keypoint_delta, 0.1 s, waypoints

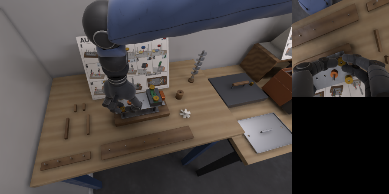R -76 497 305, 1 100 -1, -98 1 19, 8, tips 0 -17 158, 15 14 160, -15 14 160. Base. Camera 588, 3 80 60, 100 -4 0

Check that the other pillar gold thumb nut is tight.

R501500501490501501507501498t500513493i500489494m500487493 B500500500
